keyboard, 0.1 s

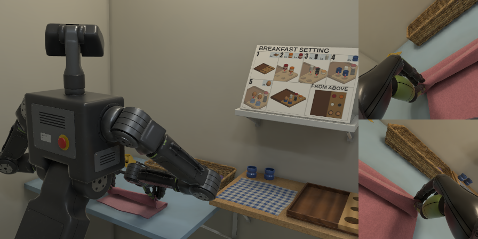R -95 651 1357, 12 96 24, 47 -27 84, 0, tips 13 45 122, 18 58 126, 4 57 126, -13 50 122, -27 52 109. L -292 654 1465, 13 97 22, -48 26 -84, 0, tips 16 -37 123, 22 -52 126, 5 -48 126, -12 -47 122, -28 -49 109. Base. Camera 707, 1 23 97, 100 -2 0

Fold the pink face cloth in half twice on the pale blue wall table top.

R> a3 f6 s4 L> a3 f6 s5 l1
